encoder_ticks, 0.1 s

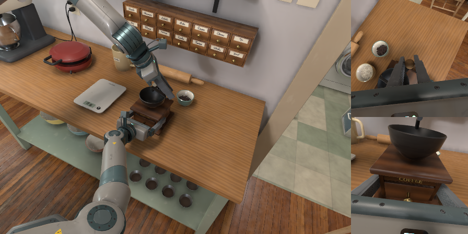R joints 66 -3 -104 74 -14 -37 -84, 705 298 919, 68 66 -31, 70 -72 0, 124. L joints -59 146 43 99 -100 38 62, 765 234 1092, 54 -9 -84, -16 -99 0, 26. Torso joints 782. Camera 536 -337 1606, 29 62 -72, 94 -34 8
2800,2012,864,2886,1888,1626,1092,124,1377,3714,2537,3175,911,2485,2757,26,782

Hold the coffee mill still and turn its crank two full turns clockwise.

2799,2011,863,2883,1887,1629,1092,114,1406,3687,2536,3294,819,2523,2883,23,782
